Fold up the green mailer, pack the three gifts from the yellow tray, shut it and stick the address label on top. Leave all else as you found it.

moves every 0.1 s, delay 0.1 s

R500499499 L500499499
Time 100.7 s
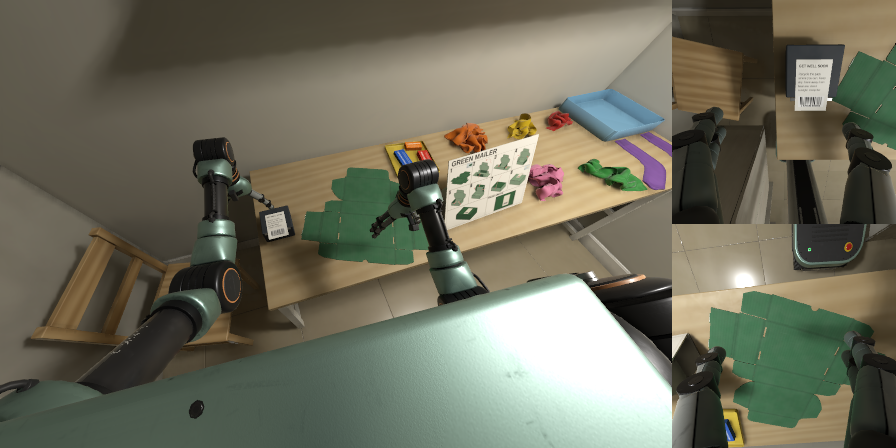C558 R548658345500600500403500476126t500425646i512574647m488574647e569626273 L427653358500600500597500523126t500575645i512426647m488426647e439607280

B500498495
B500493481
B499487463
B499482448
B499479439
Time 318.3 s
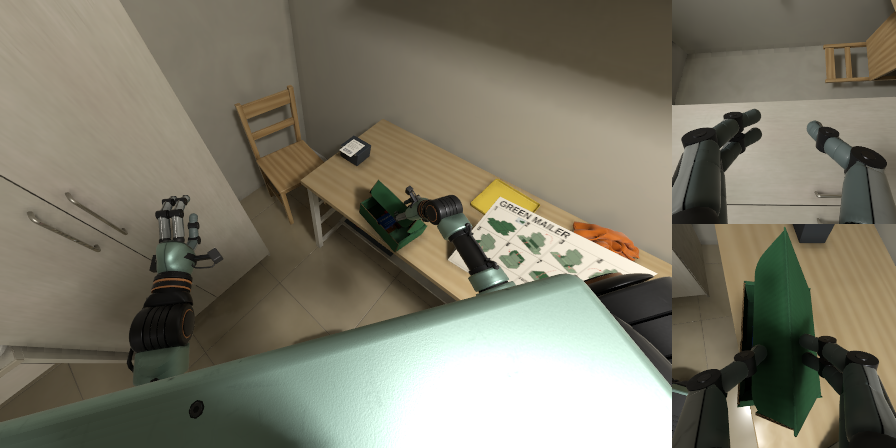C558 R560672372489578562579469553035t500473645i512524645m488528646e587624258 L418602322483496599489599502050t500534646i512467646m488467646e438621188

Rt500502500i500500501m500496500
Rt500500501i500501501m500497500
hold
Rt500500501i500501501m500498500
R499503499501500498500t500499500i500502500m500499500
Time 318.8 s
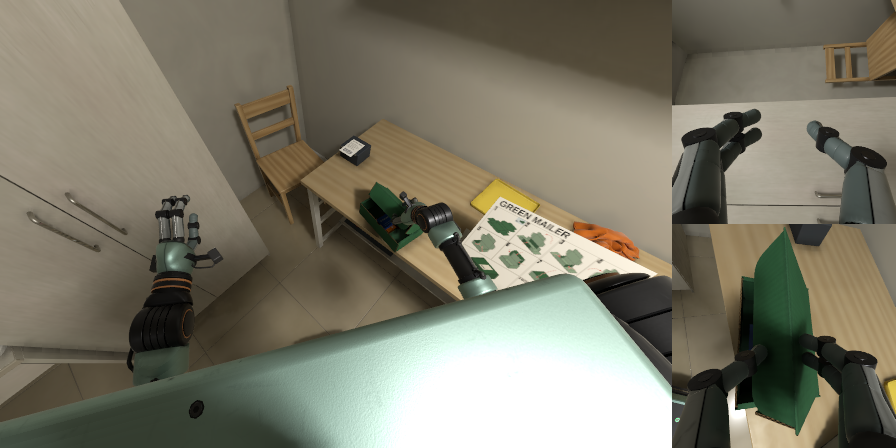C558 R560673372491577563578466553036t500473645i512525646m488527647e586624258 L418602322483496599489599502050t500534646i512467646m488467646e438621188

R495511496506500491500
R489520492511500483500
R487524490513501479500
R488524491513501480500
R489522492509501487500
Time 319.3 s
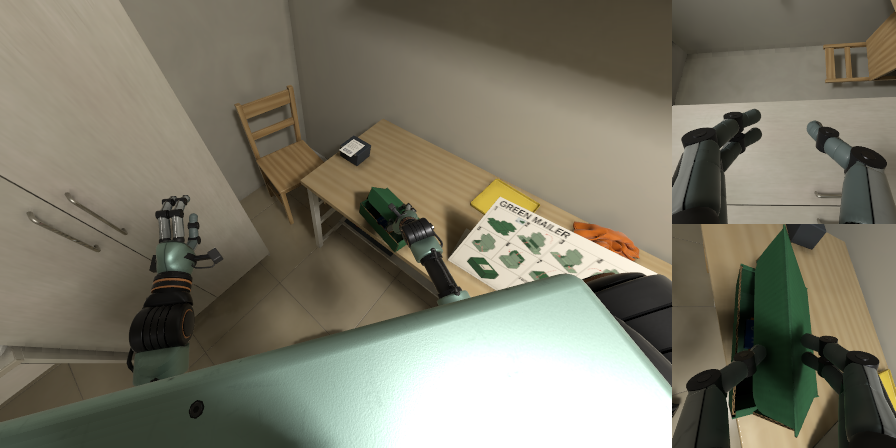C558 R556680369509566575567441545038t500472645i512526646m488527647e567629248 L418602322483496599489599502050t500534646i512467646m488467646e438621188

R491516494504502497500
R494509497497506509500t500501500i500499500m500496499
R496501500490508520500t500502500m500494499
R496497500486509527500t500504500i500497500m500492499
R496497500486509528500t500499500i500502500m500497499
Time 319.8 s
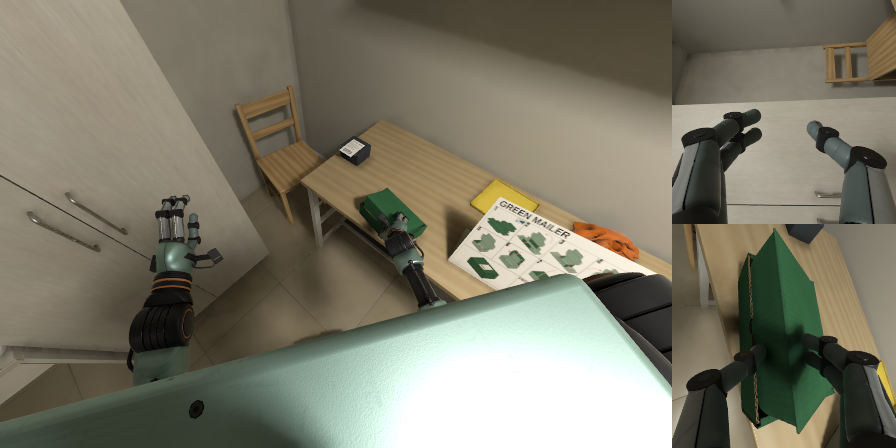C558 R552686367510568573574446540039t500472645i512526646m488530647e564630249 L418602322483496599489599502050t500534646i512467646m488467646e438621188

R495504498490506520500
R494513496
R495517496499500502500
R497513497m500496499
R498510498
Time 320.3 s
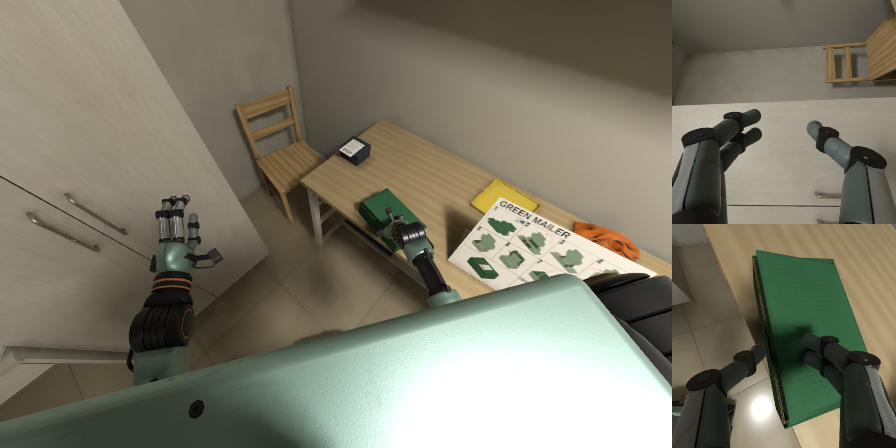C558 R549690366495578563589474539040t500471645i512528646m488530647e569629253 L418602322483496599489599502050t500534646i512467646m488467646e438621187

R499509498m500496500
R499507498m500496500
R500502499m500496500
R500494499
R500486500
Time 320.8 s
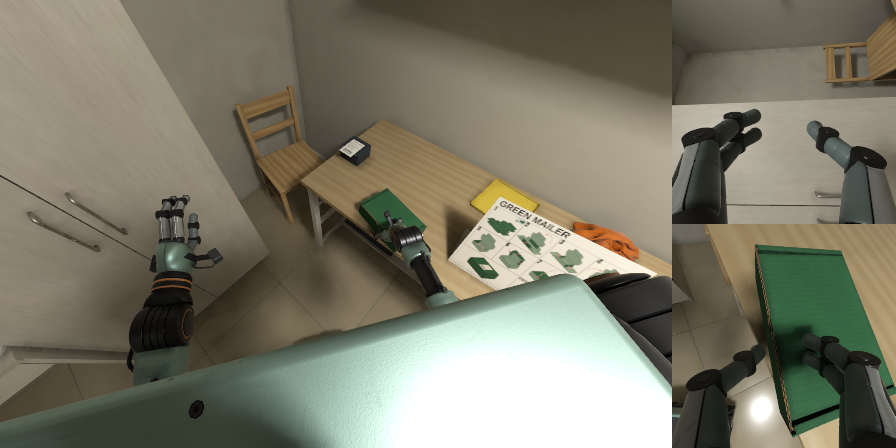C558 R549693366495578563588474539039t500471645i512528646m488528647e569629253 L418602322483496599489599502050t500534646i512467646m488467646e438621188

R500479500m500499500
R500477500m500502500
R501483499
hold
hold
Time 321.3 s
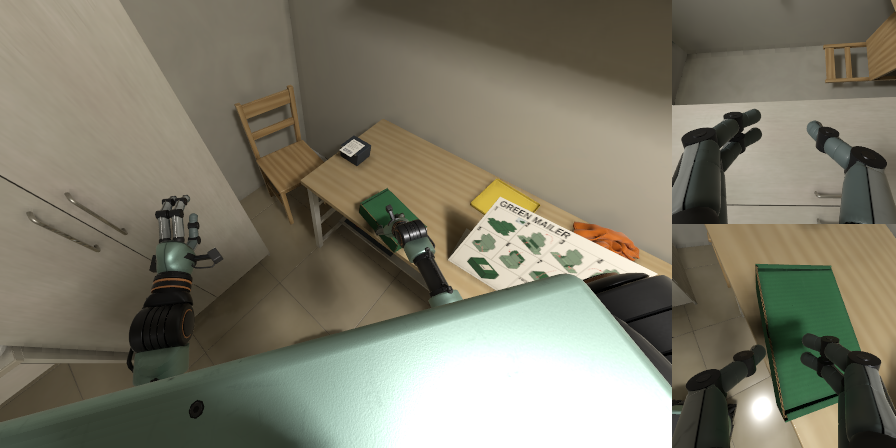C558 R549685365495578562589475539039t500471645i512528646m488527646e571629252 L418602322483496599489599502050t500534646i512467646m488467646e438621187

hold
hold
R494487499505494497500
R489474499511486493500
R486464498515482490500
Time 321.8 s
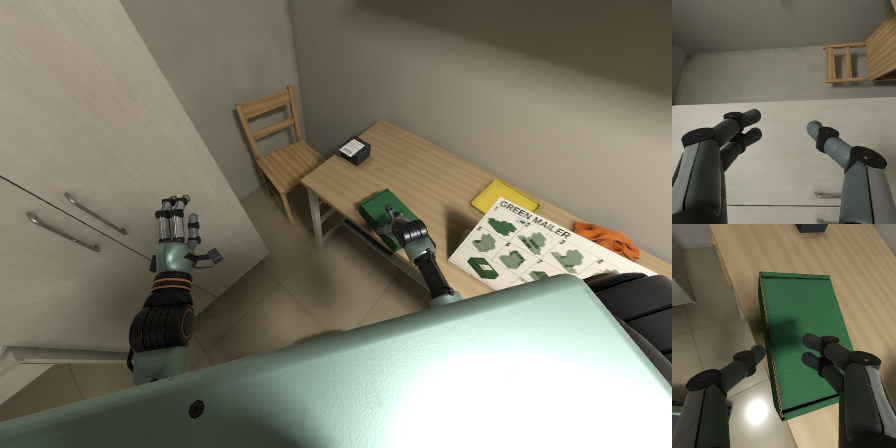C558 R547679365492573568583467545039t500471645i512528646m488527646e571629249 L418602322483496599489599502050t500534646i512467646m488467646e438621187

R485458498518481488500
R485454496520480486500
R486452495521481485500
R487451493521483484500
R487448491522484483500
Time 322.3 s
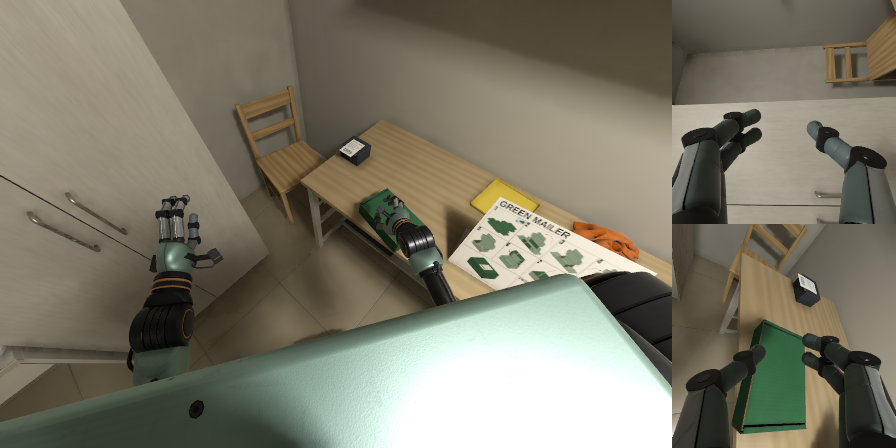C558 R539654364482549585551431551039t500471645i512528646m488527646e572627238 L418602322483496599489599502050t500534646i512467646m488467646e438621187

R488446489522486483500
R490445487522488483500
R491444485523490483500
R493446484522492483500
R494446482522494483500
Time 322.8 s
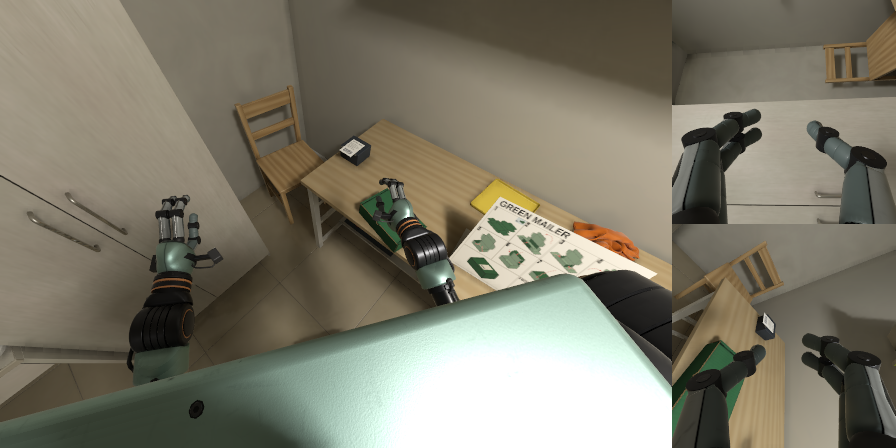C558 R533624357474519595515404523039t500471645i512528646m488527646e572624227 L418602322483496599489599502050t500534646i512467646m488467646e438621188

R495448481521495484500
R497454482519496486500
R499462485516498488500
R500479492509499493500
R500491497
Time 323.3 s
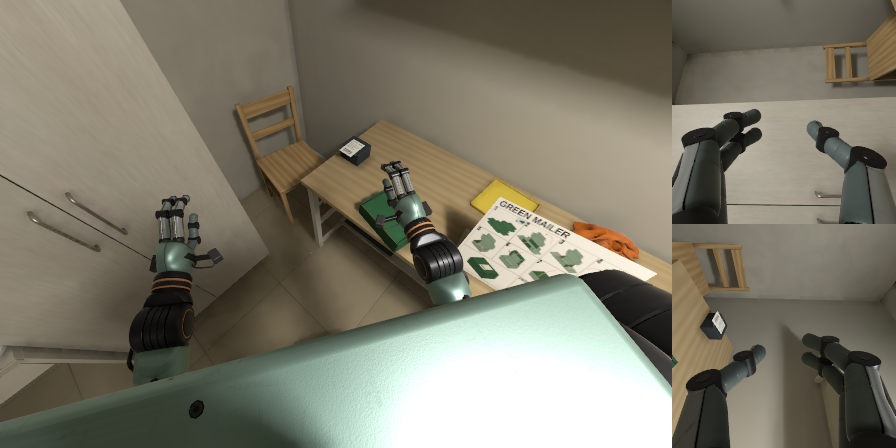C558 R531602349470497595491401494039t500471645i512528646m488527646e573621220 L418602322483496599489599502050t500534646i512467646m488467646e438621188

hold
hold
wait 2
R500500499
hold
hold
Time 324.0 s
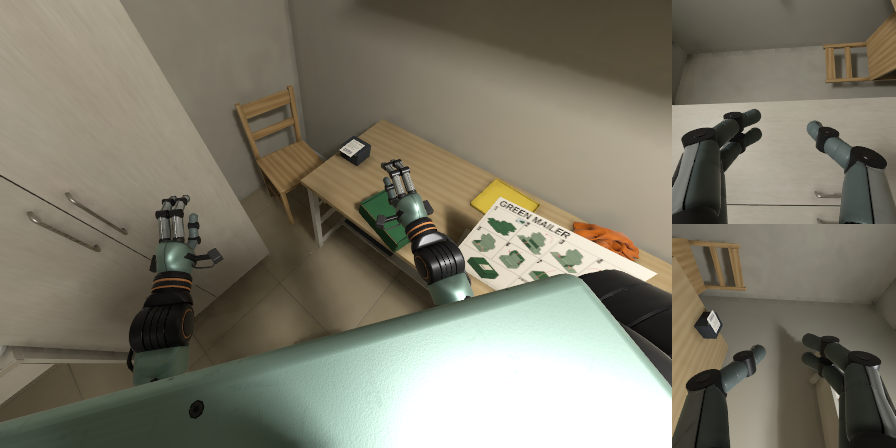C558 R531602349470497595491401494039t500471645i512528646m488527646e573621220 L418602322483496599489599502050t500534646i512467646m488467646e438621188

R500500500
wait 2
B502499499
B508498496
B516496492
B525493488
B534490485
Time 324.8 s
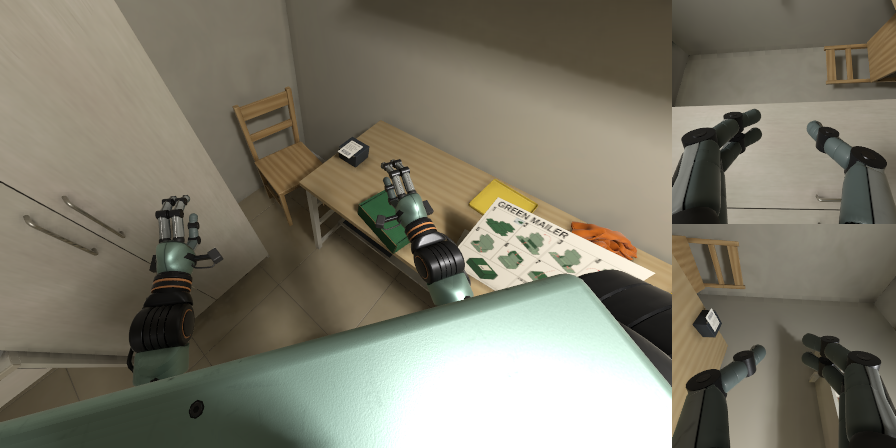C558 R531602350470496595491401493039t500471645i512528646m488527646e573622223 L418602322483496599489599502050t500534646i512467646m488467646e438621192

B541488481
B548487478
B554485474
B559483472
B561481471
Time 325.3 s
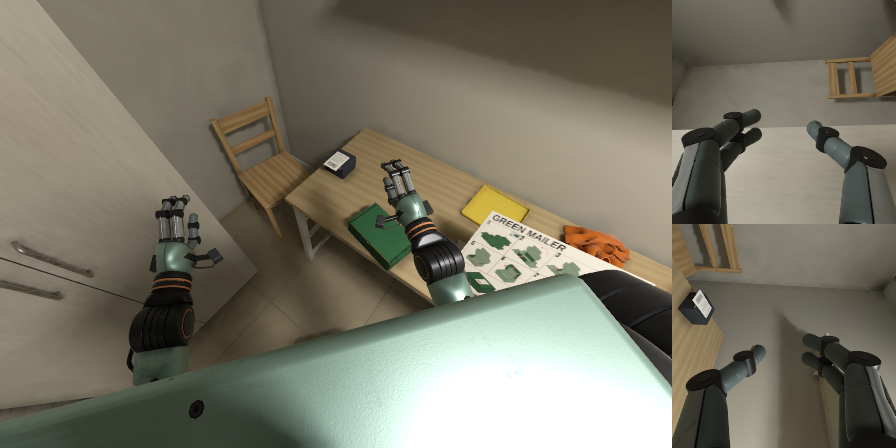C558 R531602349470496595491401493039t500471645i512528646m488527646e573621223 L418602322483496599489599502050t500534646i512467646m488467646e438621192

B565480469
B567480468
B568480468
B567480468
B566480469
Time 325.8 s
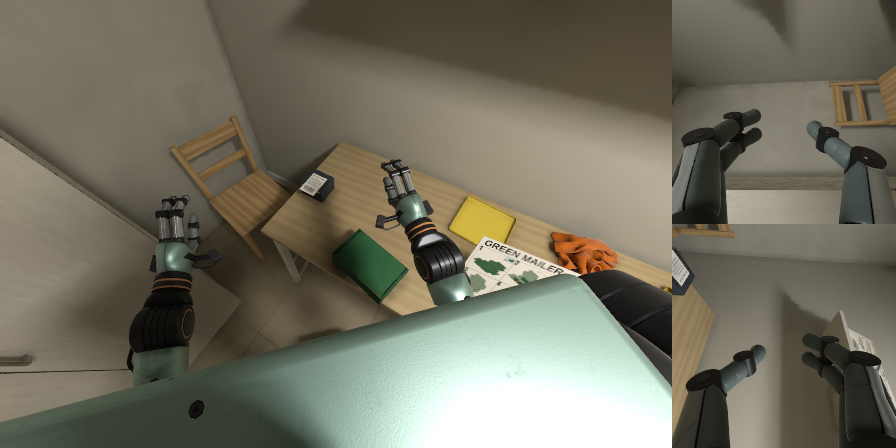C558 R531602349470497595491401494039t500471645i512528646m488527646e573621220 L418602322483496599489599502050t500534646i512467646m488467646e438621187

B563481470
B557483472
B553484474
R501498496 B548486477
B542488481
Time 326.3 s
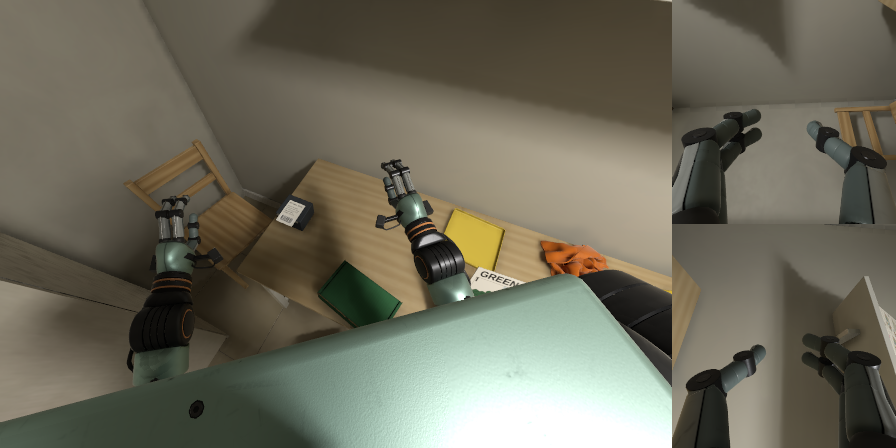C558 R531602349470497595491401494039t500471645i512528646m488527646e573621221 L418602322483496599489599502050t500534646i512467646m488467646e438621190

B533491484
B525493488
B517496492
B508498496
hold
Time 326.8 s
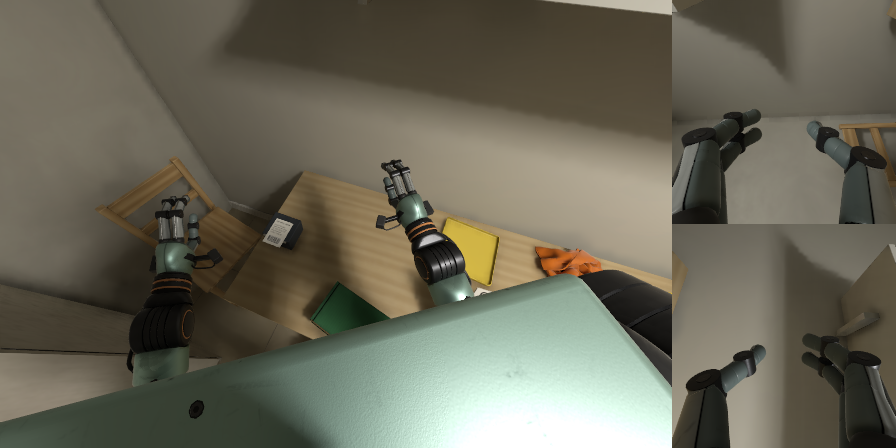C559 R531602348470497595491401494039t500471645i512528646m488527646e573621218 L418602321483497599489599502050t500534646i512467646m488467646e438621186

hold
hold
hold
hold
hold
